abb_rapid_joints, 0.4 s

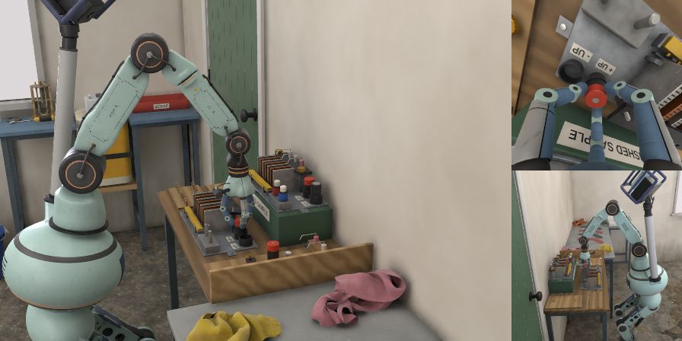R joints 11 18 117 3 35 -102, 396 -80 54, 0 0 -100, 1 100 0, 29, tips 0 -24 146, 19 10 147, -20 12 147. Torso joints 214. Base. Camera -87 -1645 782, 31 89 -33, 94 -33 -1
MoveAbsJ [10.7,17.7,117.0,2.9,35.1,-102.5], vmax, fine, tool0;
g_MoveTo 29.5;
Set_thumb [0.0,-24.0,146.2];
Set_index [18.9,10.1,146.5];
Set_middle [-19.6,11.6,146.8];
Set_torso [214.0];
Set_base [0.0,0.0,0.0];

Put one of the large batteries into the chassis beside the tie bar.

MoveAbsJ [11.6,14.9,116.0,2.9,38.9,-104.2], vmax, fine, tool0;
g_MoveTo 48.0;
Set_thumb [0.0,-32.4,146.3];
Set_index [28.0,16.0,146.6];
Set_middle [-27.6,16.3,146.8];
